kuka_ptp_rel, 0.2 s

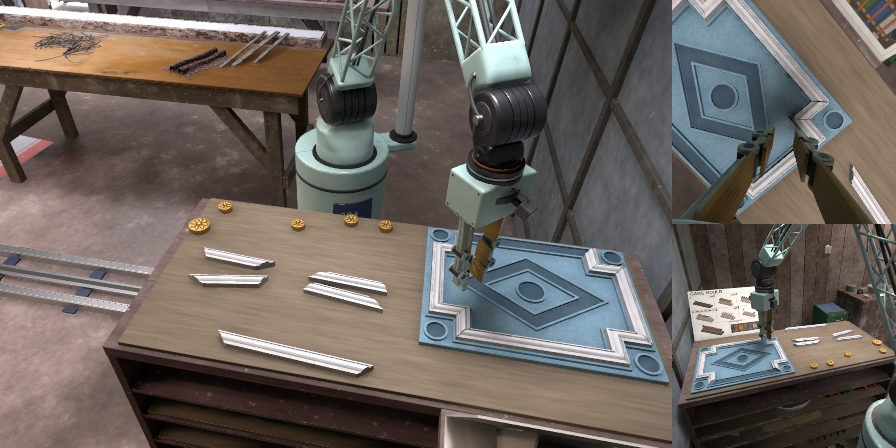R joints -5 24 112 2 44 -11, 691 61 102, 0 2 -100, 25 -97 -2, 34. Torso joints 24. Base. Camera 1277 -378 786, -74 21 -64, 26 96 1

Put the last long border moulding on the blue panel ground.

PTP_REL {A1 4.37, A2 0.12, A3 -0.17, A4 0.50, A5 -0.18, A6 -11.01}
